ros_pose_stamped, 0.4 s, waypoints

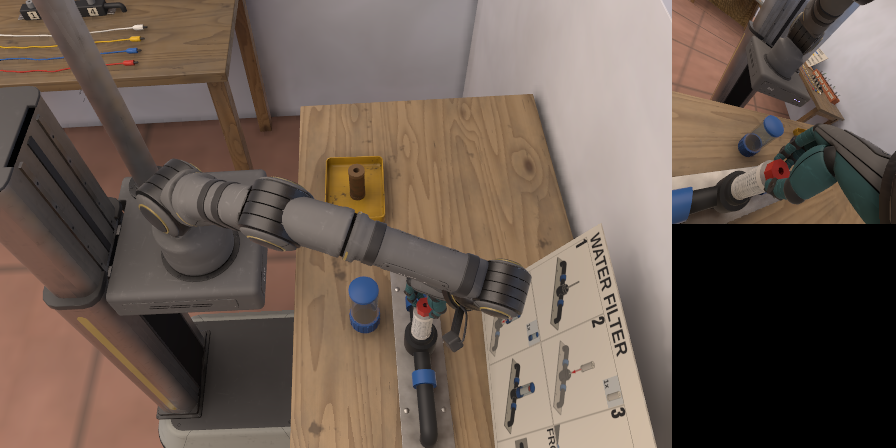R 462 -169 178, 0 0 -100, -68 74 0, 20, tips 12 21 105, 18 54 106, 3 54 105. Base. Camera 364 -583 1053, -4 55 -83, 100 -2 -6
pose: {position: {x: 0.4620, y: -0.1690, z: 0.1778}, orientation: {x: 0.362, y: -0.932, z: 0.001, w: 0.001}}
gripper: {position: 0.0204}
thumb: {thumb_x: 0.0122, thumb_y: 0.0214, thumb_z: 0.1045}
index: {index_x: 0.0176, index_y: 0.0544, index_z: 0.1058}
middle: {middle_x: 0.0029, middle_y: 0.0545, middle_z: 0.1049}
base: {forward: 0.0000, left: 0.0000, turn_left: 0.000}

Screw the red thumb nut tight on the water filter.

pose: {position: {x: 0.4612, y: -0.1682, z: 0.1773}, orientation: {x: 0.122, y: -0.993, z: 0.002, w: 0.000}}
gripper: {position: 0.0056}
thumb: {thumb_x: 0.0149, thumb_y: 0.0445, thumb_z: 0.0968}
index: {index_x: 0.0165, index_y: 0.0379, index_z: 0.0999}
middle: {middle_x: 0.0034, middle_y: 0.0484, middle_z: 0.1026}
